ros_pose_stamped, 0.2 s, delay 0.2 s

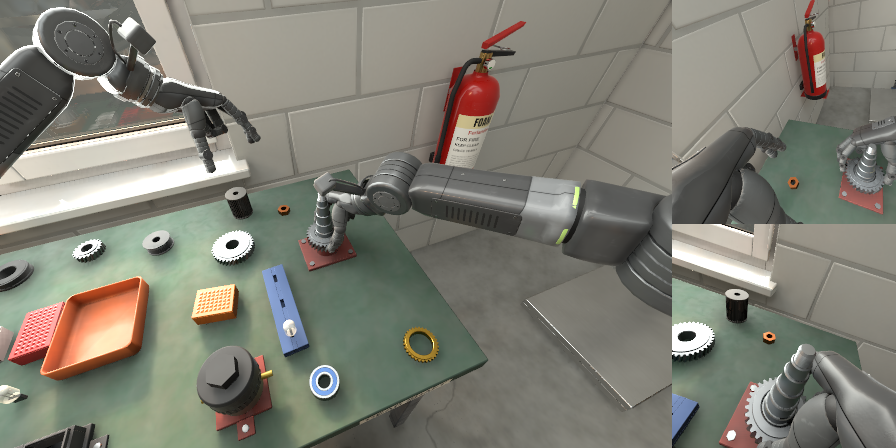R 584 120 58, -17 33 -93, 89 46 0, 73, tips 17 3 124, 24 91 125, 6 91 125, -10 43 56, -22 42 51. L 600 287 233, -11 -36 -93, -96 30 0, 96, tips 15 9 124, 24 -103 125, 6 -102 126, -10 -41 66, -21 -39 60. Base. Head 10 32. Camera 197 18 479, 69 15 -71, 17 -98 -4
right_pose: {position: {x: 0.5839, y: 0.1203, z: 0.0579}, orientation: {x: -0.509, y: -0.839, z: -0.098, w: 0.163}}
right_gripper: {position: 0.0725}
right_thumb: {thumb_x: 0.0168, thumb_y: 0.0034, thumb_z: 0.1244}
right_index: {index_x: 0.0236, index_y: 0.0911, index_z: 0.1253}
right_middle: {middle_x: 0.0062, middle_y: 0.0909, middle_z: 0.1251}
right_ring: {ring_x: -0.0101, ring_y: 0.0433, ring_z: 0.0558}
right_little: {little_x: -0.0218, little_y: 0.0416, little_z: 0.0513}
left_pose: {position: {x: 0.5999, y: 0.2873, z: 0.2330}, orientation: {x: 0.583, y: -0.790, z: 0.114, w: 0.152}}
left_gripper: {position: 0.0960}
left_thumb: {thumb_x: 0.0152, thumb_y: 0.0088, thumb_z: 0.1241}
left_index: {index_x: 0.0240, index_y: -0.1026, index_z: 0.1252}
left_middle: {middle_x: 0.0065, middle_y: -0.1024, middle_z: 0.1256}
left_ring: {ring_x: -0.0102, ring_y: -0.0407, ring_z: 0.0663}
left_little: {little_x: -0.0212, little_y: -0.0388, little_z: 0.0598}
base: {forward: 0.0000, left: 0.0000, turn_left: 0.000}
head: {pan: 0.175, tilt: 0.558}

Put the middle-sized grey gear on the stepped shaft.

right_pose: {position: {x: 0.5836, y: 0.1201, z: 0.0551}, orientation: {x: -0.508, y: -0.841, z: -0.098, w: 0.162}}
right_gripper: {position: 0.0784}
right_thumb: {thumb_x: 0.0162, thumb_y: 0.0002, thumb_z: 0.1243}
right_index: {index_x: 0.0238, index_y: 0.0947, index_z: 0.1252}
right_middle: {middle_x: 0.0061, middle_y: 0.0944, middle_z: 0.1251}
right_ring: {ring_x: -0.0104, ring_y: 0.0428, ring_z: 0.0558}
right_little: {little_x: -0.0213, little_y: 0.0413, little_z: 0.0517}
left_pose: {position: {x: 0.6000, y: 0.2873, z: 0.2332}, orientation: {x: 0.583, y: -0.790, z: 0.114, w: 0.152}}
left_thumb: {thumb_x: 0.0152, thumb_y: 0.0085, thumb_z: 0.1244}
left_index: {index_x: 0.0240, index_y: -0.1026, index_z: 0.1251}
left_middle: {middle_x: 0.0064, middle_y: -0.1026, middle_z: 0.1256}
left_ring: {ring_x: -0.0103, ring_y: -0.0407, ring_z: 0.0664}
left_little: {little_x: -0.0208, little_y: -0.0391, little_z: 0.0595}
